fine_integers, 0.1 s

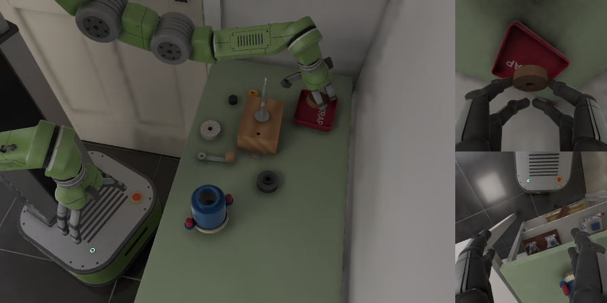R 373 -108 111, 0 0 -100, 0 100 0, 126, tips 18 -74 147, 18 74 147, -18 74 147, -18 -74 147. L 659 505 71, 28 29 -91, -72 69 0, 50, tips 18 32 147, 18 -34 147, -18 -9 141, -18 10 141. Base. Camera 824 -256 918, -29 45 -84, 85 53 0
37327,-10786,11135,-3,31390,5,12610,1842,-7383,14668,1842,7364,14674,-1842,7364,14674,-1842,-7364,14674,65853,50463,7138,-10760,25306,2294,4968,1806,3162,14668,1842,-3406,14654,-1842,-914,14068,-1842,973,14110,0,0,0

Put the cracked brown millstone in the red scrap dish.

37341,-10787,11095,1,31381,18,12610,1842,-7381,14668,1842,7362,14674,-1842,7362,14674,-1842,-7362,14674,65788,50427,6510,-10762,25309,2293,3475,1810,1383,14226,1742,-906,14054,-1842,-1014,14168,-1842,1072,14110,-11,-7,1
